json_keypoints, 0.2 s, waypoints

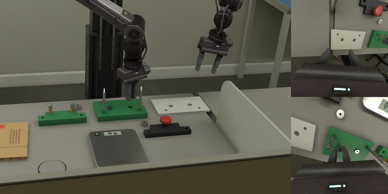R 382 12 74, 0 0 -100, 42 -91 0, 16. L 358 314 162, 0 -21 -98, 0 -98 21, 60. Base. Camera 1964 -408 917, -85 26 -46, 26 96 7
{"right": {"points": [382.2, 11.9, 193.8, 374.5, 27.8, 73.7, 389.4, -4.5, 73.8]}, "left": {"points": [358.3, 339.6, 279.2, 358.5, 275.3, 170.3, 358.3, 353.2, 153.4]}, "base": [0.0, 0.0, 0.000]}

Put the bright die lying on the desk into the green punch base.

{"right": {"points": [373.4, 12.0, 185.9, 374.9, 23.2, 66.0, 383.5, 5.1, 66.1]}, "left": {"points": [358.3, 339.7, 279.1, 358.5, 275.3, 170.3, 358.2, 353.2, 153.4]}}
